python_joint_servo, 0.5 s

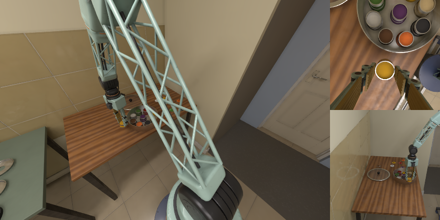R joints -3 36 114 2 30 73, 723 48 132, 0 2 -100, -95 -32 0, 55. Torso joints 151. Base. Camera 46 157 769, 59 -47 -65, -62 -78 0
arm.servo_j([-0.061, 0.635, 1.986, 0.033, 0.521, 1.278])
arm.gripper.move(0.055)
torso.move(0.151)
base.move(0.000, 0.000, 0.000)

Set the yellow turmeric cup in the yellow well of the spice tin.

arm.servo_j([0.113, 0.651, 1.947, -0.004, 0.544, 1.137])
arm.gripper.move(0.038)
